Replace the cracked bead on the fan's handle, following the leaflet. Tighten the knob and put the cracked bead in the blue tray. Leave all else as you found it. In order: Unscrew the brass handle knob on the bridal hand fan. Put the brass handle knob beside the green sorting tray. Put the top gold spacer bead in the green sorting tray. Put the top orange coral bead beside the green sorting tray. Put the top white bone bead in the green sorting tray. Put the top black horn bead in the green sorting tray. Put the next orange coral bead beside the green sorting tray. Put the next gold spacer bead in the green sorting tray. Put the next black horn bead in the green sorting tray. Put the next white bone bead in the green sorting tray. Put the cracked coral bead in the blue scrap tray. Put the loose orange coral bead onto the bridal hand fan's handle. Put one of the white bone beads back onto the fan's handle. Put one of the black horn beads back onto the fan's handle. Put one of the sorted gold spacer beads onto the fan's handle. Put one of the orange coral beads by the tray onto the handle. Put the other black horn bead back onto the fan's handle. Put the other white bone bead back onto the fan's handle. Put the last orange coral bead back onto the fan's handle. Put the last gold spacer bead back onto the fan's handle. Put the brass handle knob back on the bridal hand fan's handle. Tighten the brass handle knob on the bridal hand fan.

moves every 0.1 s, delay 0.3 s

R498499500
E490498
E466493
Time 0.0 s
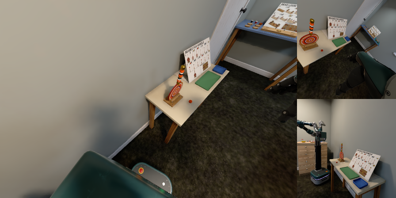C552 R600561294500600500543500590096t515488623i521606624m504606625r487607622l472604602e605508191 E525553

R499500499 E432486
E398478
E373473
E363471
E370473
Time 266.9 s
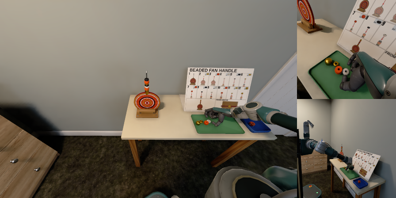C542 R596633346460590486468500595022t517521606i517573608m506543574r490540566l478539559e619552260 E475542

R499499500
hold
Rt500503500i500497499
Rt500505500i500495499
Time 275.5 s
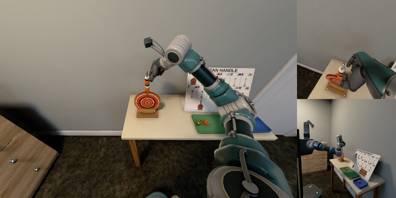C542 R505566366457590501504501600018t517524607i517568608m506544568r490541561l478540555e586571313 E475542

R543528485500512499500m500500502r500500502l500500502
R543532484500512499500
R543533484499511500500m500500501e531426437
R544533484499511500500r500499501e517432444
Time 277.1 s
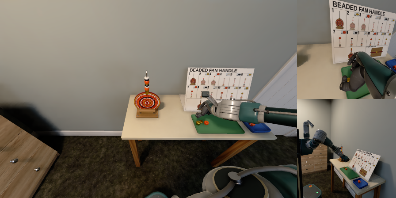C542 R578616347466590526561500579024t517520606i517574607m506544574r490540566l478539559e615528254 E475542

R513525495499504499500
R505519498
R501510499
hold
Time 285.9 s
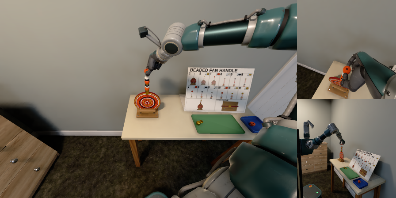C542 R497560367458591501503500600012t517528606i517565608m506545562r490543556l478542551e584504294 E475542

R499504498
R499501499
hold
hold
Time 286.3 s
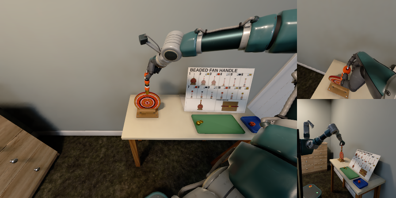C542 R497564367457591501503500600012t517528606i517565608m506545562r490543556l478542551e584504295 E475542

hold
Rt500502499i501496498
R500499498500501500500t500501500i500498500
Rt500499500i500501500
Rt500498500i500501500
R505498499t500498499i500502499
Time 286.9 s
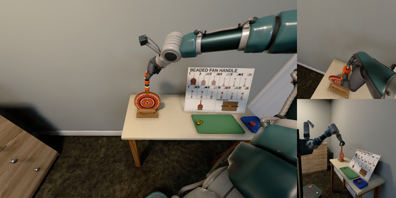C542 R497564367457590501503500600012t517528607i518565608m506545562r490543556l478542551e584504295 E475542

R513497499t500497500i500502500
R526497497t499495500i499506500m500499502r500499502l500499501
R537500495i499505500m500499506r500497503l500500503
R543511492500499500500r500498506l500499504
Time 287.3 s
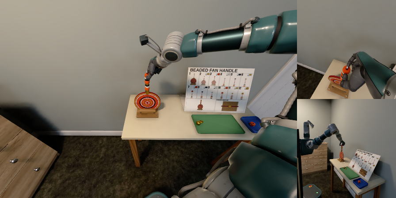C542 R499564367458591501504500600016t517525606i517567608m506545562r490543556l478542551e586505294 E475542

R544521490500497500500m500500506l501497504
R539528489500496499500m500500506r500500503l501498505e537554484
R534528490500496499500m500500505r500500502e528542482
R531529489500497499500m500500504r500500502e518515476
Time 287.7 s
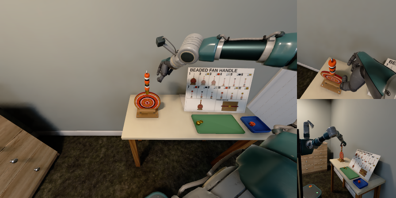C542 R516568365457590501502500600022t516521607i517572608m506544568r490540561l478540555e601520287 E475542

R533529488500497500500r500500502l500500502e512496470
R537530488500497499500r500500502
R540533488500497499500r500500502
R542535488500497499500
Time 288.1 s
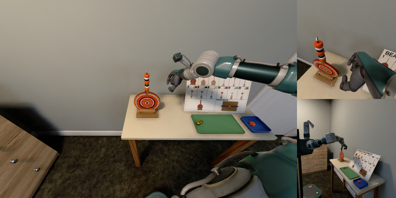C542 R530580361457590498497500600022t516521607i517572608m506544574r490540564l479539559e610529278 E475542

R543536487500497500500
R543535488500497500500
R543535488500497499500
R542535487499496499500
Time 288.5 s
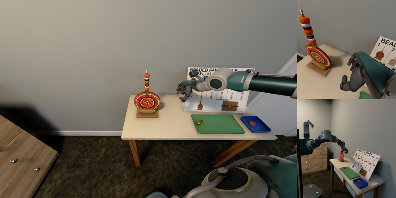C542 R547594356457590497492500600022t516521607i517572608m506544574r490540566l478539560e612525267 E475542

R542536487499496499500
R542536487500496499500
R542536488500496499500
R540535488500496499500
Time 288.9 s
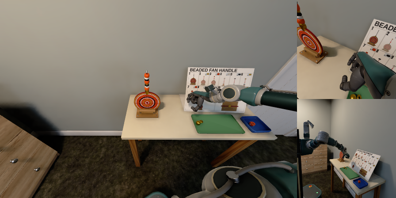C542 R564608352457590494487500599022t516521607i517572608m506544574r490540566l478539560e616532260 E475542

R533536490
R524534492500498499500
R513526495
R505517497500499499500
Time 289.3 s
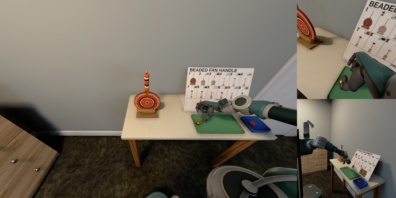C542 R580623347457590493483500598022t516521607i517572608m506544574r490540566l478539560e618542256 E475542

hold
R499502500500500499500
hold
hold
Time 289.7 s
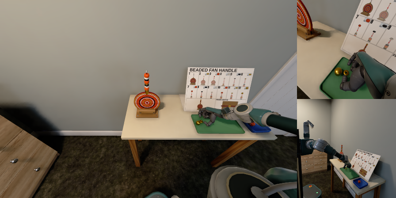C542 R583631346458590492481500598022t516521607i517572608m506544574r490540566l478539560e619547256 E475542

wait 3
R499499500
hold
R499499500
hold
hold
R500503500
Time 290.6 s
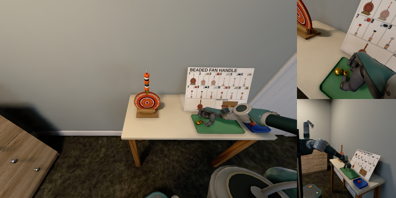C542 R583631346458591492481500598022t516521607i517572608m506544574r490540566l478539560e619546257 E475542

R502508500
R502511500
R501510500
R499506499
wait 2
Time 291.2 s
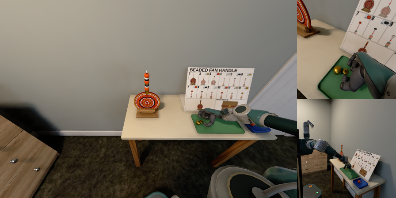C542 R584634346458590492481500598022t516521607i517572608m506544574r490540566l478539560e619548258 E475542

hold
R499499500500501500500t501505500i501495500
hold
Ri501495500
Rt500502500i500495500
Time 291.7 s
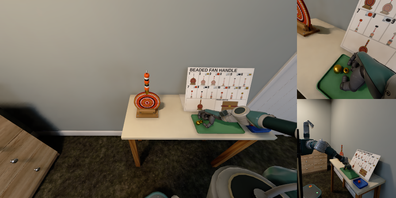C542 R584635346458590492481500598022t516521607i517572608m506544574r490540566l478539560e619548258 E475542

Ri500495500
Rt500502500i500495500
Rt500503500i500495500
Rt501504500i501495500
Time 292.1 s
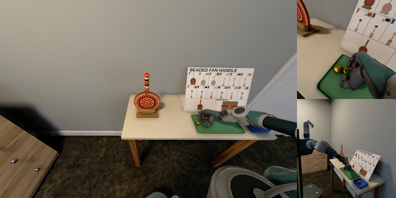C542 R584635346458590492482500598013t517526607i517565608m506544574r490540566l478539560e619548258 E475542

Rt501504500i501495500
R499499499t500501499i500498499m500500499
R499494499t500503497i501496497m500500497r500500498l501500497
R498487500r500500497
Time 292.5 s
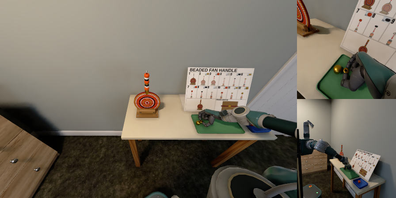C542 R584635346458590492482500598009t518528607i518561609m506544574r490540566l478539560e619548258 E475542

R493475501500501500500t500505498i501495498m500500497
R485465503m500500497r500500497l500500497
R474459505500502500500m500500497r500500497
R465458508500503500500m500500497
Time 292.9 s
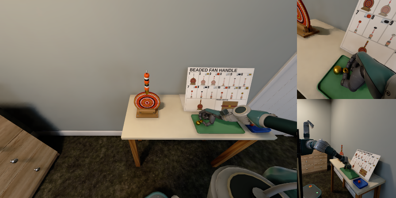C542 R584632346458590492482500598008t518529606i518561608m506544572r490540563l479539557e619546257 E475542

R461458509500503500500m500500497r500501497l500501498
R460458509500503501500
R459458509500503501500m500500497l500501498
R460457509500503501500m500501498r499501499l500501499e490474512
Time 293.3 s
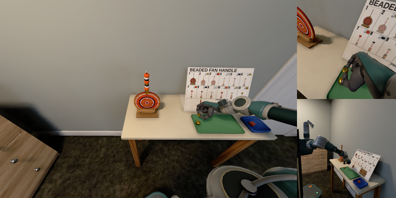C542 R573616349458591494486501599008t518530607i518561609m506544568r491540560l479539555e617536258 E475542

R460457508500503500500e489475513
R460457508500503500500e490479513
R460457509501503501500e491484513
R460458509501503501500
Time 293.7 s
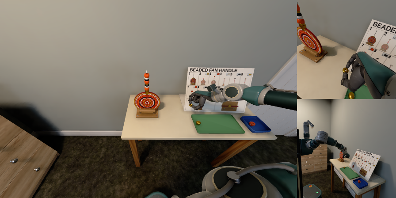C542 R558599353458591495490501599008t518530607i518561609m507544565r490541558l478541553e613524262 E475542

R460458508500503501500
R460457509500503501500
R461457509500503501500e485484519
R461458509500503500500
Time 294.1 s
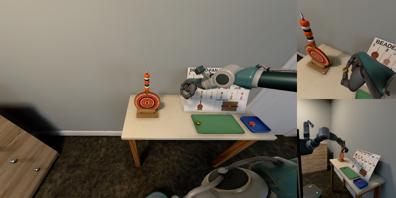C542 R542582357458591497494500600008t518530607i518561609m506545565r490541558l478541553e608518268 E475542

R460457508501503500500
R460458509501503501500
R459465509501503501500
R457475509500503500500e463469516
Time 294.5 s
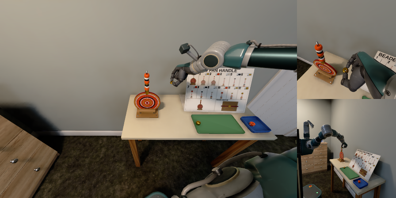C542 R526565360458591498498501600008t518530607i518561609m506545565r490541558l478541553e600509276 E475542

R455487509e463476519
R458497508e472490523
R469503506e486503522
R481503503e495507517
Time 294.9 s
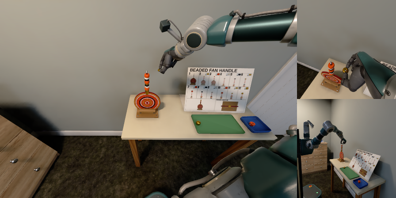C542 R509552365458591500503501600008t518530607i518561609m506545565r490541558l478541553e585497283 E475542

R491501501
Rt499503498i501493496r500501499
hold
hold
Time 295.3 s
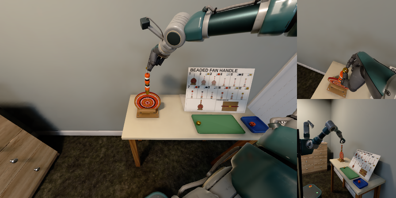C542 R498553367458591500503501600008t518530607i518562609m506545565r490541558l478541553e581497290 E475542

R499500498500500501500t500502498i501494497
Rt500501498i501495497m500499502r500500502l501500501
R500500498
R500502499m500499502r500499502l500499502
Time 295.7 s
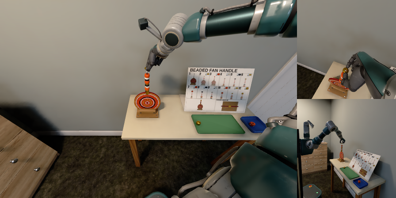C542 R498553367458591501503500600008t517530607i518561609m506545565r490542557l478541553e581497290 E475542

R500504499i501495498m500500502l500499501
R500506499
R500505498
R500505498
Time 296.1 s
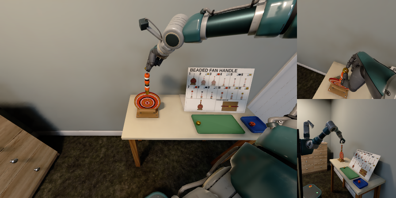C542 R497554367457590501503501600008t517529607i518561608m506544567r490541559l478541554e581498290 E475542

R499505498
R499506498
R499505498
R500505499
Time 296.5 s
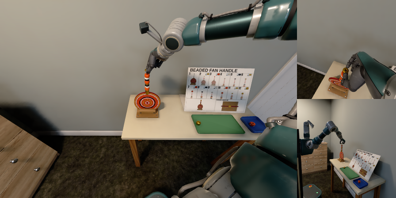C542 R498556367457590501503501600008t517529607i518561609m506544568r490541560l478540554e581498290 E475542

R500504499
R499505498
R499503498
hold
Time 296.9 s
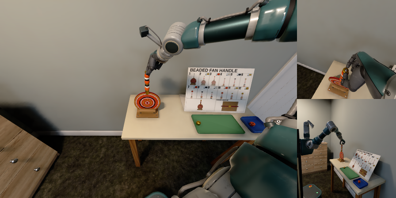C542 R498559367457590501503501600008t517529607i518561609m506544568r490541560l478540554e581498291 E475542

hold
hold
hold
hold
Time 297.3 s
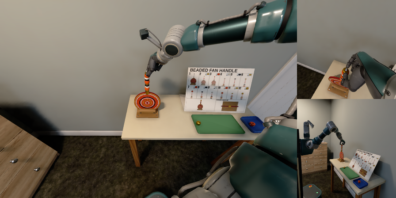C542 R498560367457590501503501600008t517529607i518561609m506544568r490541560l478540554e581498291 E475542

R500500498
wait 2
Rt500501500i501497499
R499500498500501500500t500500501i500499500e504506503
Rt500499500i500501500e506508504
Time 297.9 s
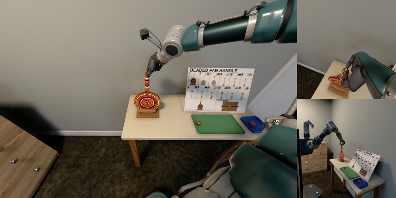C542 R498560367457590501503500600008t517529607i518561609m506544568r490541560l478540554e581498291 E475542

R500499498t500498500i500502500e507509504
R505498498t500497500i500503500e509508501
R512497498t499496500i499504500e514510497
R525497497t499492499i498509499m500500503r500500502l500500502
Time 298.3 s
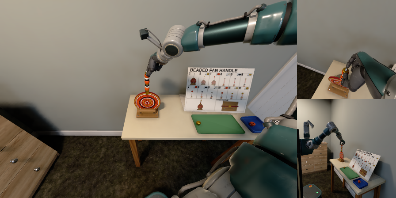C542 R498560367457590501504501600010t517529607i518562609m506544568r490541560l478540554e582500292 E475542

R536500495501500499500t499494499m500500505r500498503
R541511492500500496500t500497499i499506499r500498503
R540523488500500494500m500500503r500499503l500500502
R538531486500500492500
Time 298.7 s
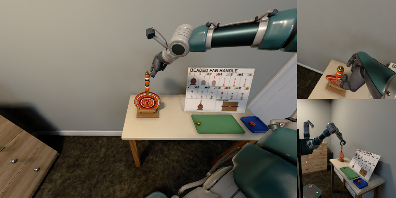C542 R507560366458591501504500600021t516521606i517570608m506544571r490541561l478540556e591506288 E475542

R537534485500499492500m500500501r500500502
R537536485500499492500r500500502l501500501e522525483
R537537485500500493500e518517480
R537536485500500493500r500501501e511505478
